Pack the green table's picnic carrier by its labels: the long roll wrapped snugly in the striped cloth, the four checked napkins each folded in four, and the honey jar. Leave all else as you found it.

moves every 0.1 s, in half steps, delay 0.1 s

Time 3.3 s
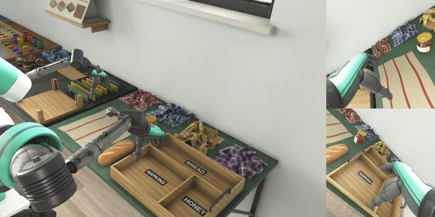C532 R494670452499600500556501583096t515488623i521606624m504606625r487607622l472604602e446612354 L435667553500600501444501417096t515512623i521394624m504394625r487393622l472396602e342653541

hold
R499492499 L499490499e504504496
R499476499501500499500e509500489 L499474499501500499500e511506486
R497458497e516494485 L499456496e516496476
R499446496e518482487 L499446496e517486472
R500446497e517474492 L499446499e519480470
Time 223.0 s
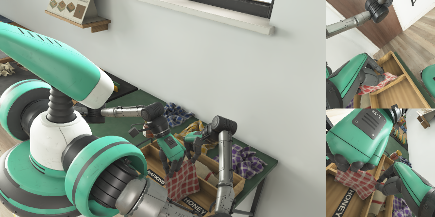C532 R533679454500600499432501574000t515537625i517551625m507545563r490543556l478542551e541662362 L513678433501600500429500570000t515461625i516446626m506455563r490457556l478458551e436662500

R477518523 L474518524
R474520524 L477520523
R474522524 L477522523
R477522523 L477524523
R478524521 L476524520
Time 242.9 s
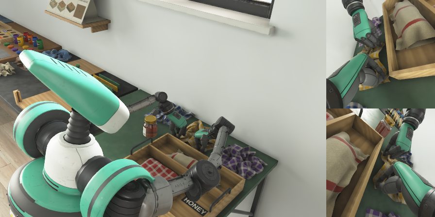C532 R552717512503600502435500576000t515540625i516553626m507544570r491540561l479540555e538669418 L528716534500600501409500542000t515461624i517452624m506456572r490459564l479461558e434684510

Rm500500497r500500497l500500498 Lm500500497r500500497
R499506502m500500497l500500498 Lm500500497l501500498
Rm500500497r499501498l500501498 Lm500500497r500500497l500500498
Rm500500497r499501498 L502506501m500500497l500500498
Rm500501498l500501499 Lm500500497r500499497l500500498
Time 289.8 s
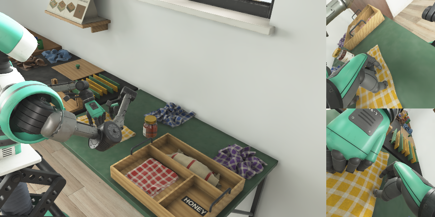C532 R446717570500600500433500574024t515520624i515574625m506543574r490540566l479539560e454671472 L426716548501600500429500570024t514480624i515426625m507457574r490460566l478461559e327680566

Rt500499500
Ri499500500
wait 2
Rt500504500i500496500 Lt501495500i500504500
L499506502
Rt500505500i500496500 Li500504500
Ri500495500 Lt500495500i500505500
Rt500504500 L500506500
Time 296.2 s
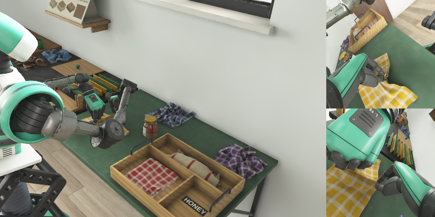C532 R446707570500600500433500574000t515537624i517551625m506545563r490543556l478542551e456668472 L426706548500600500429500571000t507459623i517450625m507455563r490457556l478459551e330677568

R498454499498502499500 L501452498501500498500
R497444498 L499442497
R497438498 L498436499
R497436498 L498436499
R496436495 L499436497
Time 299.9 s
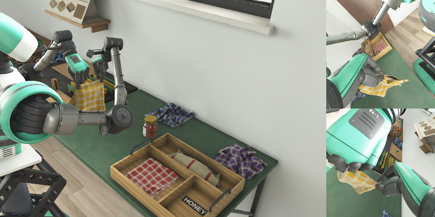C532 R434652554501600499433501574000t515537624i517551625m506545563r490543556l478542551e466653473 L414651533500600500429500570000t507459623i517450625m507455563r490457556l478459551e345661577

B501466500
R506498495 B501458500
B501451500
L502498497 B501446501
B501442501
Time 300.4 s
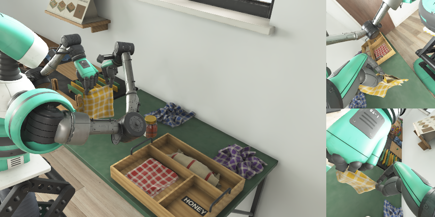C532 R448652541500600500433500574000t515537624i517551625m507545563r490543556l478542551e479653459 L428651520500600500429500570000t507459623i517450625m507455563r490457556l478459551e359661564

B502438500
B502436500
B502434500
B501435500
B501436500
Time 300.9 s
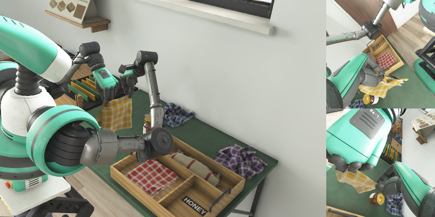C532 R469652521500600500433500574000t515537624i517551625m506545563r490543556l478542551e503653437 L450651499500600500429500570000t507459623i517450625m507455563r490457556l478459551e383660542

B501440501
B502444501
B502449500
B501455500
B500463500
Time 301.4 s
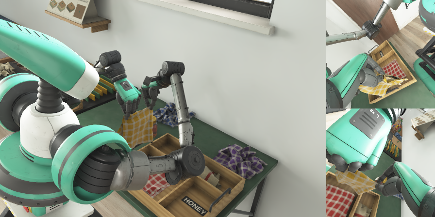C532 R495651497500600500433500574000t515537624i517551625m507545563r490543556l478542551e526653416 L475651475500600500429500570000t507459623i517450625m507455563r490457556l478459551e405660520

B500471500
B501480500
B501489500
hold
hold
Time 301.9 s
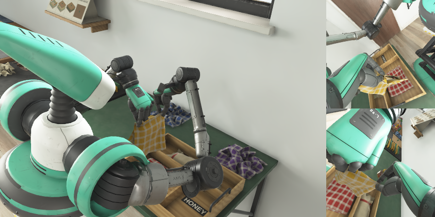C532 R505651487500600500433500574000t515537624i517551625m506545563r490543556l478542551e536653406 L485651465500600501429500570000t507459623i517450625m507455563r490457556l478459551e415660511

hold
hold
hold
hold
hold
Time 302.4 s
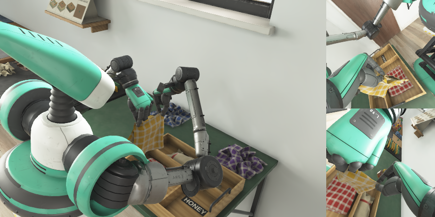C532 R505652487500600500433500574000t515537624i517551625m507545563r490543556l478542551e536653406 L485651466500600500429500570000t507459623i517450625m507455563r490457556l478459551e415660511

hold
hold
hold
hold
hold
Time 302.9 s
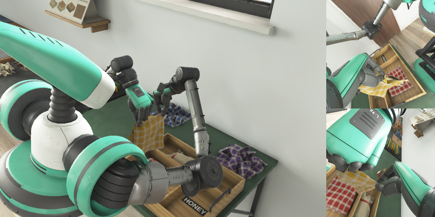C532 R505652487500600500433500574000t515537624i517551625m506545563r490543556l478542551e536653406 L485651466500600500429500570000t507459623i517450625m507455563r490457556l478459551e415660511

hold
hold
hold
hold
hold
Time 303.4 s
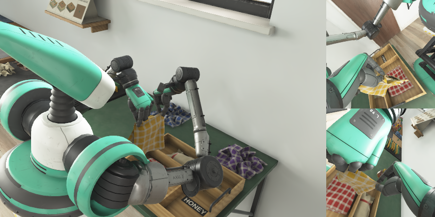C532 R505652487500600500433500574000t515537624i517551625m506545563r490543556l478542551e536653406 L485651466500600500429500570000t507459623i517450625m507455563r490457556l478459551e415660511

hold
hold
hold
R508500488 L508500488
R518502478 L518502478
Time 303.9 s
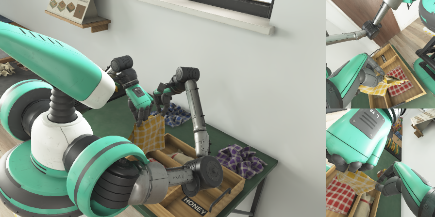C532 R505652487500600500433500574000t515537624i517551625m506545563r490543556l478542551e536653406 L485651466500600500429500570000t507459623i517450625m507455563r490457556l478459551e415660511

R529504464 L529502464
R539504454 L539504454
R542504449 L541504451
R541506451 L541506451
R538506451 L541506451
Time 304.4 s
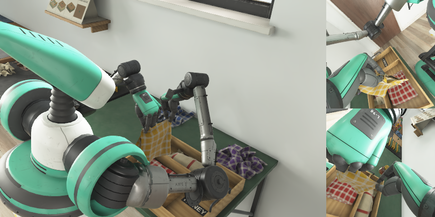C532 R513653478500600500433500574000t515537624i517551625m507545563r490543556l478542551e540655397 L493652457500600500429500570000t507459623i517450625m507455563r490457556l478459551e425660508

R540506450 L541506451
R541508451 L540506452
R541510451 L541508451
R540510452 L541510451498500499500e532482488
R542512453 L540512452e526464501
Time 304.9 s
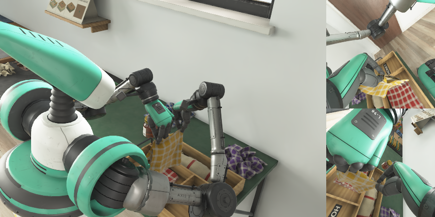C532 R523655465500600500433500574000t515537624i517551625m506545563r490543556l478542551e543658384 L504654444500600501429499570000t507459623i517450625m507455563r490457556l478459551e437658502

R541516455 L541516455e524462500
R541520455 L539518457e529480486
R539524457 L539522457e530496477
R537530460 L537530460
R529540469 L528542470
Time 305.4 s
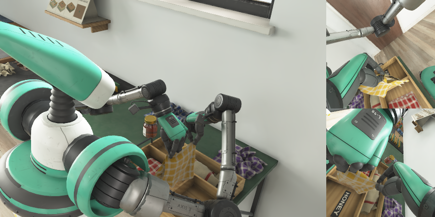C532 R534660453500600500433500574000t515537624i517551625m507545563r490543556l478542551e543660371 L515659431500600500429500570000t507459623i517450625m507455563r490457556l478459551e445652499

R518552481 L518552481
R510560490 L510560490
R502560497 L502560497
R490550510 L488550511
R476538525 L474538523
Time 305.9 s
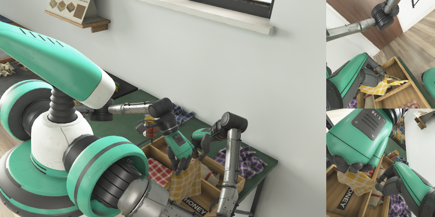C532 R539673448500600500433500574000t515537624i517551625m507545563r490543556l478542551e541664362 L519672426500600500429500571000t507459623i517450625m507455563r490457556l478459551e445657496

R463528536 L463528536
R457522541 L457524541e448528520
R459524542 L457524541
R460530540 L458530539
R461534539 L462534537
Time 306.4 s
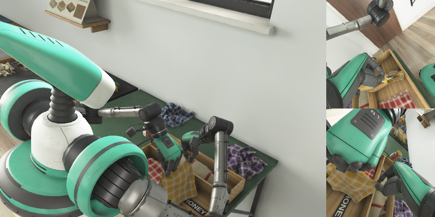C532 R530682457500600500433500574000t515537624i517551625m506545563r490543556l478542551e538669367 L511681435501600500429501570000t507459623i517450625m507455563r490457556l478459551e432664501

R461536536 L462536537
R463538536 L463538536
R465540534 L465540534
R467542531 L466544532
R469544527 L469544527
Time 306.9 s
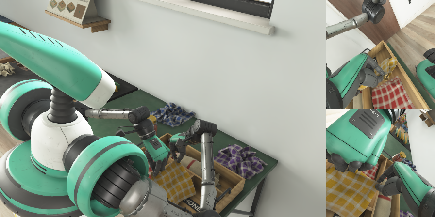C532 R520692467500600499433500574000t515537624i517551625m506545563r490543556l478542551e535674374 L501691445501600500429501570000t507459623i517450625m507455563r490457556l478459551e417668506

R476538520 L475538522
R484528516 L483528515502500501500
R493516507 L493516507
hold
L500500500
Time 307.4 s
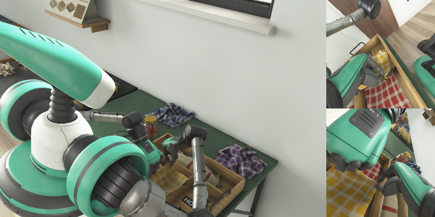C532 R515700472500600500433500574000t515537624i517551625m506545563r490543556l478542551e531677377 L495699450500600500429500570000t507459623i517450625m507455563r490457556l478459551e407670507

hold
hold
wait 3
R494502505 L494502505
R488506511 L488506511
R481510521 L481510521
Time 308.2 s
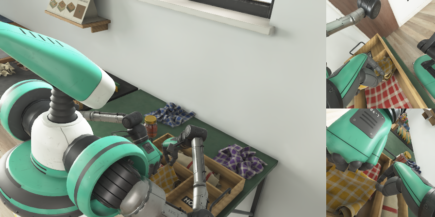C532 R515701472500600500433500574000t515537624i517551625m507545563r490543556l478542551e531677377 L495700451500600500429500570000t507459623i517450625m507455563r490457556l478459551e406669507

R476514525501498498500 L476512525
R472516527 L472514527
R472516527 L472516527
R474514528 L472516527
R475514526 L474516528
